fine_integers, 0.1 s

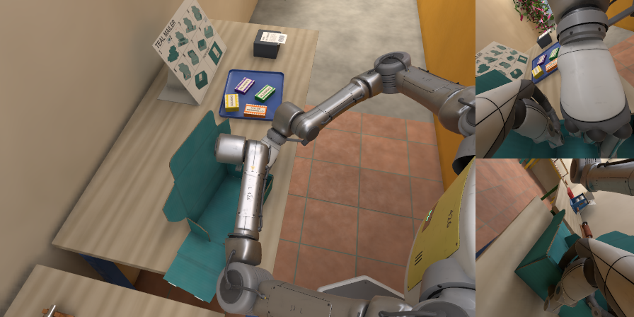R 591 -121 46, 34 12 -93, -9 99 10, 2, tips 17 35 122, 20 57 121, 7 49 64, -11 46 60. L 648 -117 84, 0 0 -100, -50 87 0, 0, tips 19 -45 122, 20 -54 122, 7 -48 69, -11 -46 61. Base. Camera 283 445 957, 34 -52 -78, -86 -52 -3
59053,-12144,4622,-935,27821,1625,165,1718,3536,12204,2041,5705,12051,676,4937,6436,-1084,4641,6047,64818,-11739,8440,-8121,30328,8,0,1873,-4468,12177,2036,-5441,12209,717,-4846,6858,-1083,-4631,6122,0,0,0

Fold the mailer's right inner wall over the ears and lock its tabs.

58862,-12193,3025,-925,27939,1697,0,1806,5106,11681,2029,5389,11881,734,4799,6803,-1082,4645,6040,64958,-11591,9890,-8122,30335,-107,0,1772,-3966,12180,1906,-6143,12313,717,-4780,7678,-1082,-4415,6844,2,1,2
